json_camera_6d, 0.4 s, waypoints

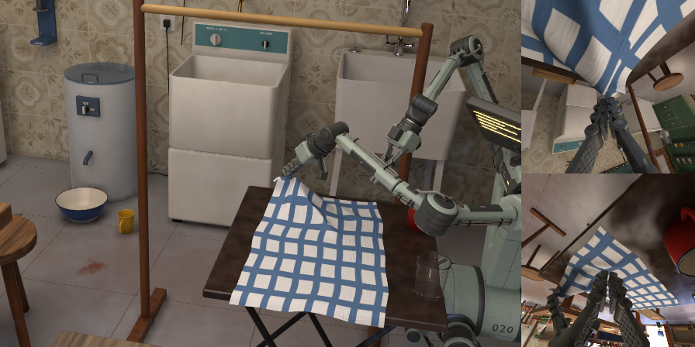R 337 14 1876, -52 85 10, 48 39 -79, 4. L 84 -8 1906, -45 41 79, -80 22 -56, 1. Camera 1664, 6 -91 -42
{"right": {"position": [0.337, 0.014, 1.876], "rotation": [0.711, 0.359, 0.605, 0.476, 0.388, -0.789], "gripper": 0.004}, "left": {"position": [0.084, -0.008, 1.906], "rotation": [0.401, 0.887, -0.229, -0.798, 0.216, -0.562], "gripper": 0.001}}

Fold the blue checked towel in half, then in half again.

{"right": {"position": [0.342, 0.020, 1.875], "rotation": [0.808, 0.363, 0.464, 0.324, 0.385, -0.864], "gripper": 0.061}, "left": {"position": [0.078, 0.007, 1.918], "rotation": [0.413, 0.873, -0.261, -0.801, 0.212, -0.559], "gripper": 0.000}}
